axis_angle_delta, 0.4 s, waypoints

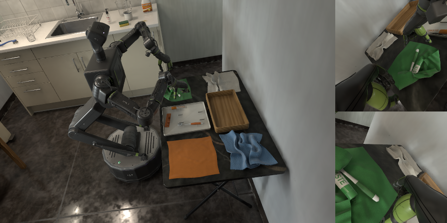R 499 -60 35, 1 -1 -100, 88 48 0, 66, tips 15 -8 124, 17 103 125, 6 43 75, -10 40 66, -21 39 59. L 393 143 115, -9 0 -100, -96 25 9, 25, tips 15 -27 124, 21 -67 125, 4 -67 125, -12 -67 121, -27 -69 109. Base. Camera 547 -1335 1029, -10 74 -66, 99 0 -15

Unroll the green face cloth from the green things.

right position: -0.3 0.6 0.1; rotation: -0.02 0.07 -1.00 0.7; gripper: 5.6; thumb: 0.0 0.7 0.0; index: -0.2 -0.9 0.0; middle: 0.0 0.0 -0.1; ring: 0.0 0.0 0.1; little: 0.0 0.0 0.0
left position: 0.0 0.0 0.0; gripper: 2.5; thumb: 0.0 0.0 0.0; ring: -0.1 0.0 0.0; little: -0.1 0.1 0.1
base: 0.0 0.0 0.0
